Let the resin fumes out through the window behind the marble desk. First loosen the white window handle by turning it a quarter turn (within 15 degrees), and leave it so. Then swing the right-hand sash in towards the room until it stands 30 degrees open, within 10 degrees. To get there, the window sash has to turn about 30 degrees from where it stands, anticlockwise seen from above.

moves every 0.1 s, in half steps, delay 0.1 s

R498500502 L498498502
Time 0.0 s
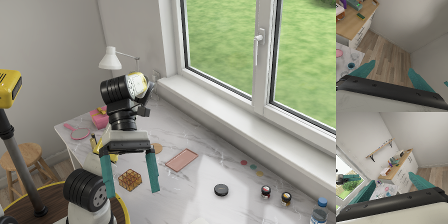C532 R379644329596523484477532408110e332607423 L466647390513562422422458453110e458647519

L501498508500498500500
L505500519498494500500
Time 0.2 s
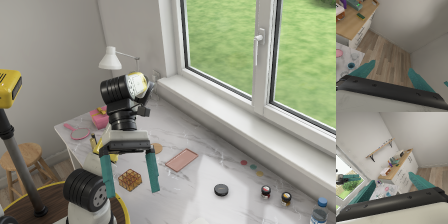C532 R379644329596523484477532408110e332607423 L466647390513562422422458453110e458647519

L514500537496486501500
L523498558496478501497
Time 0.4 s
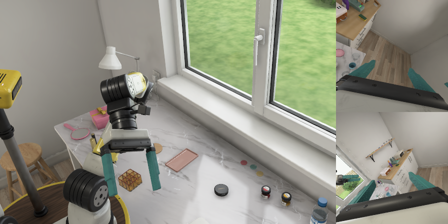C532 R379644329596523484477532408110e332607423 L467647392516561422424458451110e457648521

L532498578495472503500
L541496589493468503495
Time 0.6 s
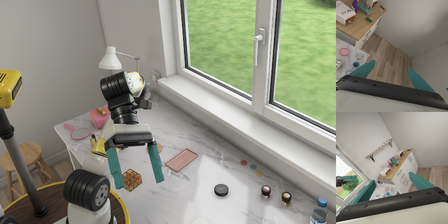C532 R379644329596523484477532408110e332607423 L470647400523560423429456445110e453650526

R498498502 L546498596496466501500
L548498597498464502500
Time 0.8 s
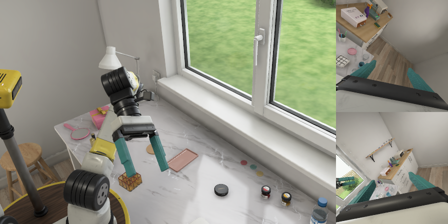C532 R379644329596523484477532408110e332607423 L475647410531558425437454438105e446654532

L550498597497462504500
L552498597498464502496
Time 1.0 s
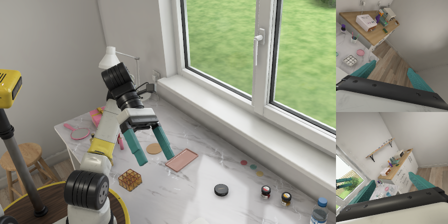C532 R379644329596523484477532408110e332607423 L481646421541558429447452430105e439658537

L551496599500464502500
L553496599502462502500e445508516
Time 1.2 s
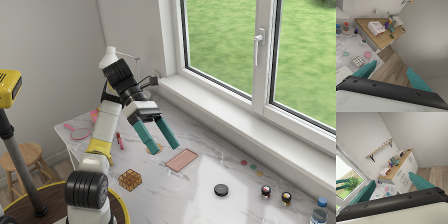C532 R379644329596523484477532408110e332607423 L487646431550557435457451424101e432660540

L554496597502462500500
L556498598502464500497
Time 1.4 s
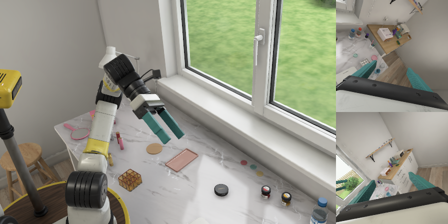C532 R379644329596523484477532408110e332607423 L491646440556558441466451420101e426662542

L556498598504464501500
L556498598506464501500
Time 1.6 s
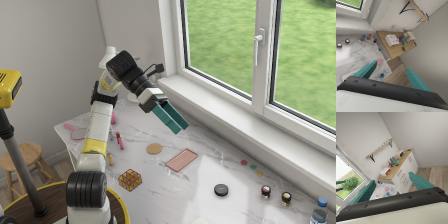C532 R379644329596523484477532408110e332607423 L497646450563558449477451416098e420662543

L556498598506462501500
L556498598506464501495e471478489
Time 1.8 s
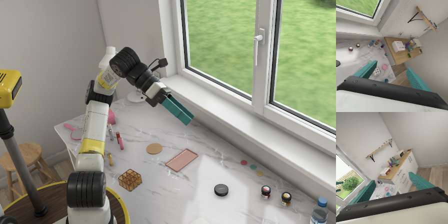C532 R379644329596523484477532408110e332607423 L504646461569560459489453413098e415661543

L554498597508464499500e480478489
L554498597510464500500
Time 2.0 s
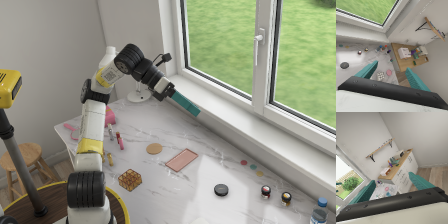C532 R379644329596523484477532408110e332607423 L510646472573561470502454411093e412658542

L554498597510466500500
L554498597510466498496
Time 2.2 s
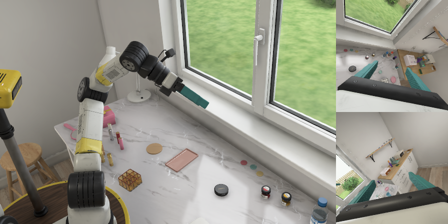C532 R379644329596523484477532408110e332607423 L517646486577562485516458411093e410656541

L553500599512466498500e497472483
L551500599514468498497e505472483
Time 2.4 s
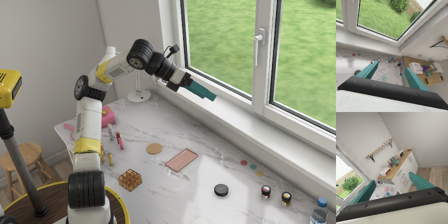C532 R379644329596523484477532408110e332607423 L522646494578562494525460412089e409653539

L549502599514468498500e507472481
L549502601515470496497
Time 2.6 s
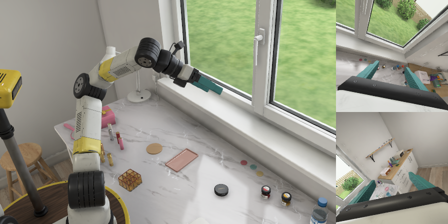C532 R379644329596523484477532408110e332607423 L529646508578562510538466414086e409650537

L547502601517472497500
L547504601517472497500e519476483
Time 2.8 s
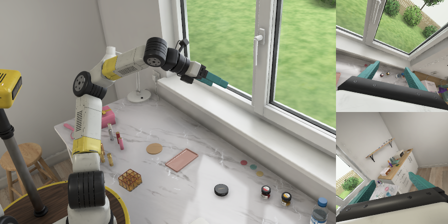C532 R379644329596523484477532408110e332607423 L534647519577560522547470417083e410647535

L545504598519474495500e524484488
L545506598519478495494e526488490
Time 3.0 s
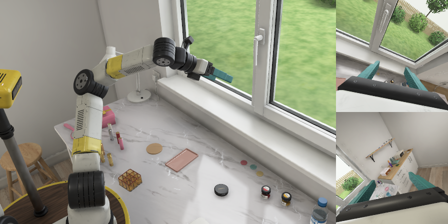C532 R379644329596523484477532408110e332607423 L539647530574558533555475421083e412644533

L543508598521480495500e528494492
L543508598523482494497e529500498
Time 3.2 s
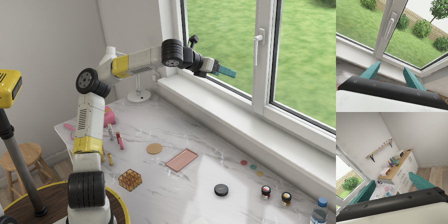C532 R379644329596523484477532408110e332607423 L544648541572555543561479424077e415643532

L544508596524488492500e528508504
L546510594524492492495e527516508
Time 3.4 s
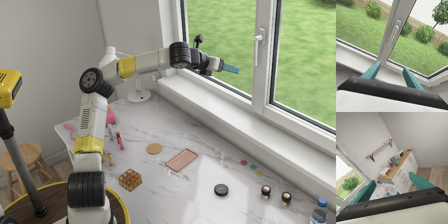C532 R379644329596523484477532408110e332607423 L548649550570551550565483426074e419643532

L548512593526500492500e528528517
L555512588526508492500e527540524
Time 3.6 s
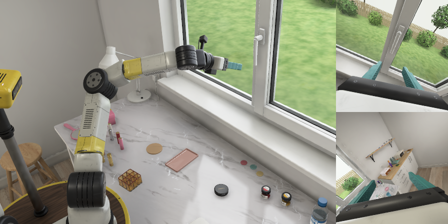C532 R379644329596523484477532408110e332607423 L554651563570543557567489426069e422645533

L554512571524512492500e525544524
L547508548519516493497e519540521
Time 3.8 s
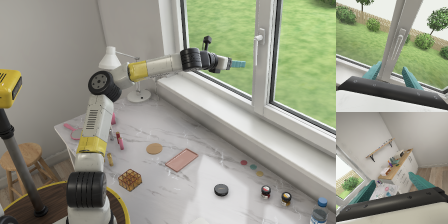C532 R379644330596523484477532408110e332607423 L560653573573536558564495423069e425649535

L534504528515516496500e514530516
L522500514509512497500
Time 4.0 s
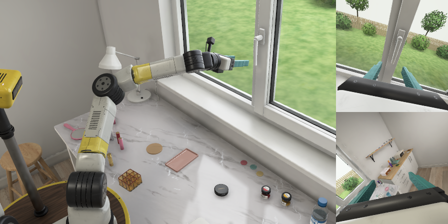C532 R379644330596523484477532408110e332607423 L564654577576532557561497421066e427653538

L512498504
hold
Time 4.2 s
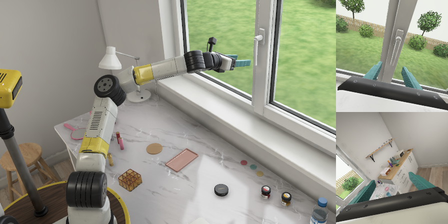C532 R379644330596523484477532408110e332607423 L567654579579529554557500418066e428656539

hold
hold
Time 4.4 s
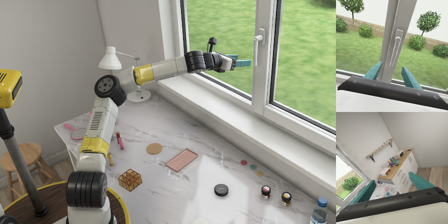C532 R379644330596523484477532408110e332607423 L567654579579529554556500417066e428656539

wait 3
L496496499
hold
hold
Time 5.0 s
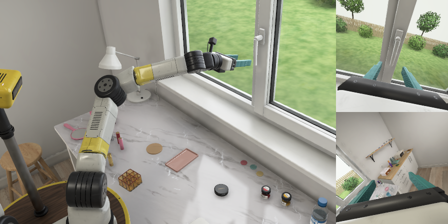C532 R379644330596523484477532408110e332607423 L567654579579529554556500417066e428656539

hold
L503500505
L515502510
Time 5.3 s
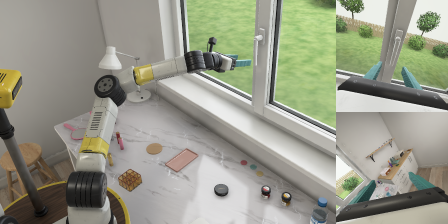C532 R379644330596523484477532408110e332607423 L567654579579529554556500417066e428656539

L531506521
L544510531
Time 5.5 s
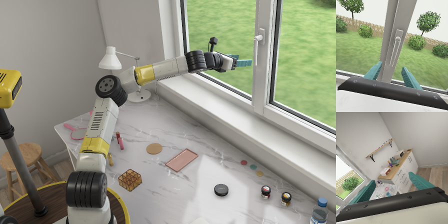C532 R379644330596523484477532408110e332607423 L569654580579529554556500417066e430656539

L549510536e557526497
L547510536e557528495
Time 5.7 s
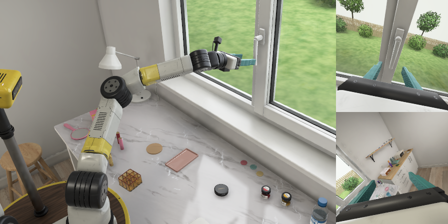C532 R379644330596523484477532408110e332607423 L573655582579529554556500417066e436658538

L540510531e550524492
L531506521502500498474
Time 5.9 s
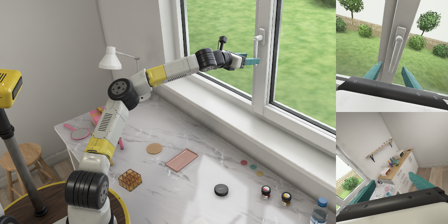C532 R379644330596523484477532408110e332607423 L580657587579529554556500417066e442661538

L518502515
L509500509
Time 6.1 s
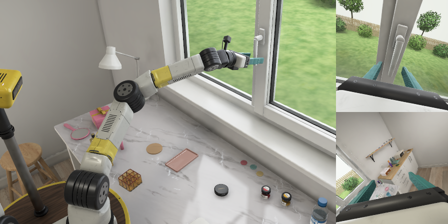C532 R379644330596523484477532408110e332607423 L584658590579529554556500417066e447663537

L503498505
hold
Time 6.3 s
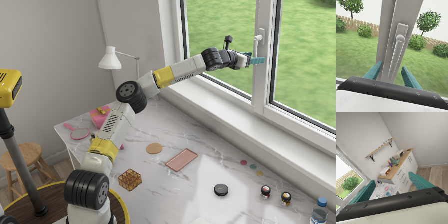C532 R379644330596523484477532408110e332607423 L585658591579528554556500417066e449664536

hold
L496498501500500500460
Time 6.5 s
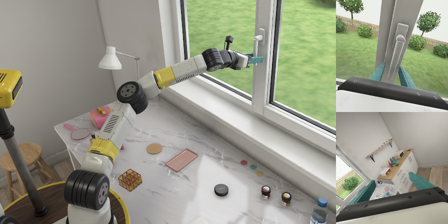C532 R379644329596523484477532408110e332607423 L586658591579528554556500417040e449664536

hold
hold
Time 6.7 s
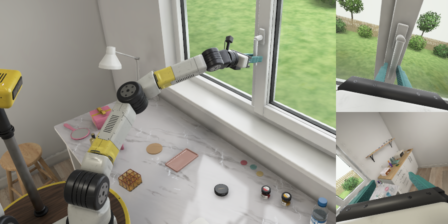C532 R379644329596523484477532408110e332607423 L586658591579528554556500417030e449664536

hold
L496498501
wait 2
L498498498494500497500
L501498494489500492500
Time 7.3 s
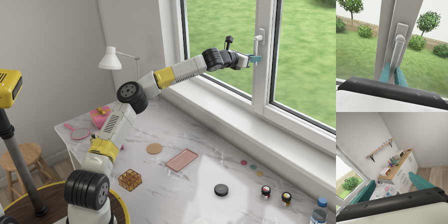C532 R379644329596523484477532408110e332607423 L586658591579528554556500417017e449664536

L509496483478500484500
L514494474469500479500
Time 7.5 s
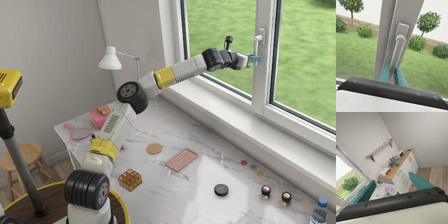C532 R379644330596523484477532408110e332607423 L586658591580528554556498417017e449664536

L522492463463502476500
L527490456462504474500
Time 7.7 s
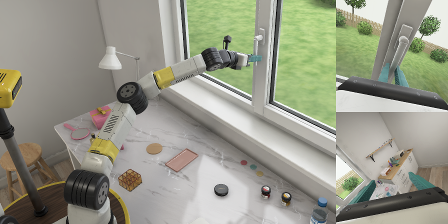C532 R379644330596523484477532408110e332607423 L586658591581528552557487419020e449665537

L535486445462506474500
L538482441464506474500e518522501
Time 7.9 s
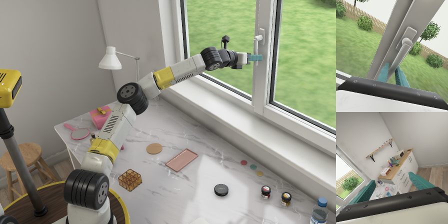C532 R379644330596523484477532408110e332607423 L587658590582528549556473422023e449666537

L536476439464506472500
L536470441464506472500
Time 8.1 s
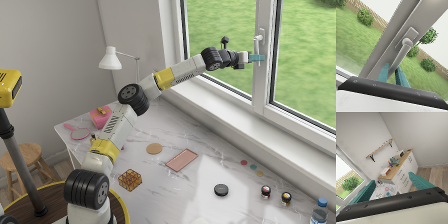C532 R379644330596523484477532408110e332607423 L588657587584527546554459426023e450668537

L535466443466506472500
L533460446466506470500
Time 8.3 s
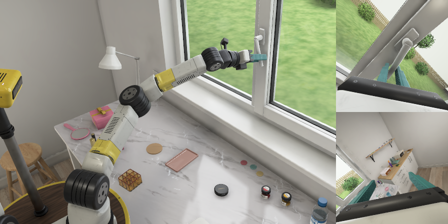C532 R379644330596523484477532408110e332607423 L590656584586526544550446432022e451670538

L530456450466506470500
L528452452468506471500
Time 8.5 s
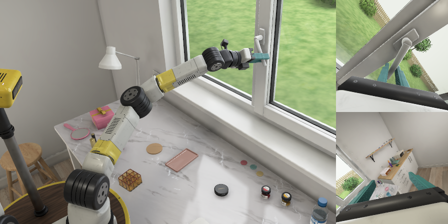C532 R379644330596523484477532408110e332607423 L592655581588524541546435440022e452671538

L526448453468506469500e521518495
L525444457468506469500
